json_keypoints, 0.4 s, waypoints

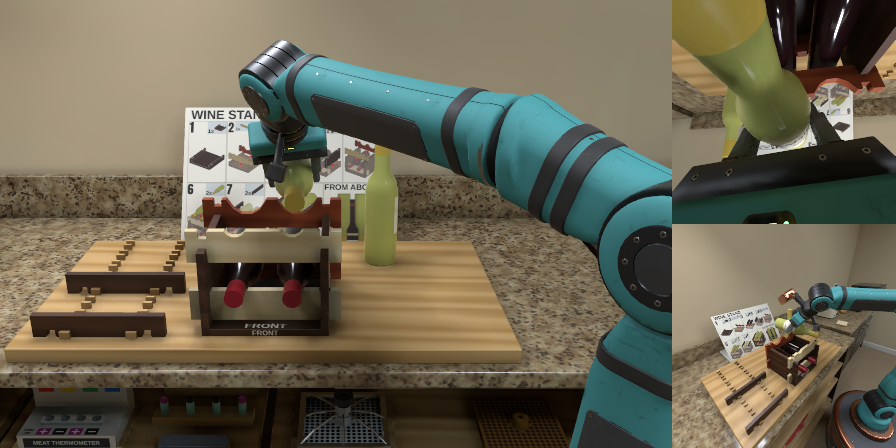R 598 210 1125, 61 -15 -77, 11 99 -11, 59. Camera -464 342 1450, 92 -17 -36, -19 -98 0
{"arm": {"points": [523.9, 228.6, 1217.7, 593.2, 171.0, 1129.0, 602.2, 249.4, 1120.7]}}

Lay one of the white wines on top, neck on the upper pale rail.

{"arm": {"points": [513.5, 223.0, 1193.6, 582.7, 174.2, 1101.8, 595.5, 242.3, 1101.4]}}
